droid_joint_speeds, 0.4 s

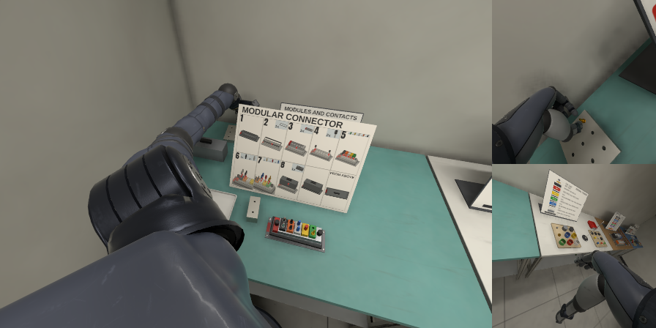R joints 19 123 -17 133 93 -42 42, 408 -364 337, 0 0 -100, 100 0 0, 96, tips 15 -12 123, 21 106 124, 4 106 125, -13 107 122, -28 104 102. L joints 15 56 7 54 50 -52 0, 484 726 57, 0 0 -100, -84 -54 0, 4, tips 15 -33 124, 16 -61 125, 6 -43 74, -10 -40 66, -21 -39 59. Torso joints 739. Base. Head 59 49. Camera 90 67 647, 34 56 -75, 85 -52 0

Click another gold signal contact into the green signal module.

[0.01, 0.00, -0.01, 0.00, 0.00, 0.00, 0.00, 0.00, 0.000, 0.000, 0.000, 0.000, 0.000, 0.000, 0.000, 0.000, 0.000, 0.000, 0.000, 0.000, 0.000, 0.000, 0.000, 0.03, -0.05, -0.02, -0.10, 0.00, 0.08, -0.07, 0.96, 0.000, 0.000, 0.000, 0.000, 0.000, 0.000, 0.000, 0.000, 0.000, 0.000, 0.000, 0.000, 0.000, 0.000, 0.000, 0.000, 0.000, 0.000, 0.000, 0.00, 0.00]
